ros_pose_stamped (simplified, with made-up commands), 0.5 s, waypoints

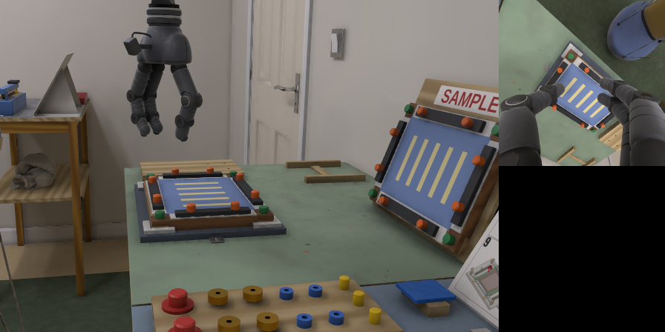R 597 -166 186, 1 0 -100, -75 66 -1, 60, tips 0 -42 176, 15 40 178, -15 41 178. Base. Camera 721 -1117 339, 3 97 -23, 100 -2 3
pose: {position: {x: 0.5969, y: -0.1657, z: 0.1859}, orientation: {x: -0.410, y: 0.912, z: -0.003, w: 0.002}}
gripper: {position: 0.0602}
thumb: {thumb_x: 0.0000, thumb_y: -0.0423, thumb_z: 0.1763}
index: {index_x: 0.0152, index_y: 0.0402, index_z: 0.1779}
middle: {middle_x: -0.0152, middle_y: 0.0405, middle_z: 0.1777}
base: {forward: 0.0000, left: 0.0000, turn_left: 0.000}

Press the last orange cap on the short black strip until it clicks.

pose: {position: {x: 0.5937, y: -0.1631, z: 0.1930}, orientation: {x: -0.408, y: 0.913, z: -0.002, w: 0.001}}
thumb: {thumb_x: 0.0000, thumb_y: -0.0424, thumb_z: 0.1766}
index: {index_x: 0.0152, index_y: 0.0403, index_z: 0.1779}
middle: {middle_x: -0.0152, middle_y: 0.0402, middle_z: 0.1776}
base: {forward: 0.0003, left: 0.0000, turn_left: 0.000}
